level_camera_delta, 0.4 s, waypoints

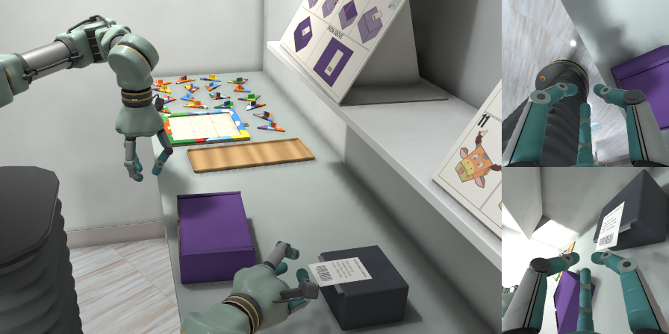R 67 522 698, 49 14 86, -7 99 -12, 22, tips 0 -19 146, 16 10 147, -16 10 147. L -220 506 1005, 0 100 1, 98 0 22, 30, tips 0 23 146, 20 -11 147, -20 -12 146. Base. Camera 1386, 0 44 90, 100 -1 0

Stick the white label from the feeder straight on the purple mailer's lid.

R513532504500498500501t500499501i500500500m500500500 L500500500500500500500t500500501i500500500m499500501 B500500500
